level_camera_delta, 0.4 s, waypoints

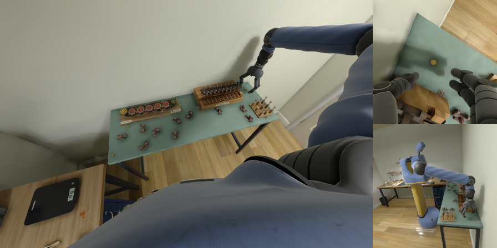R 478 686 789, -10 99 -5, 67 3 -74, 71, tips 0 -48 176, 15 46 178, -15 46 178. Base. Head -16 57. Camera 1533, 0 84 54, 100 1 0

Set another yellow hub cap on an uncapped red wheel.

R463505500493523506501t500500499i500500500m500500499 B500500500
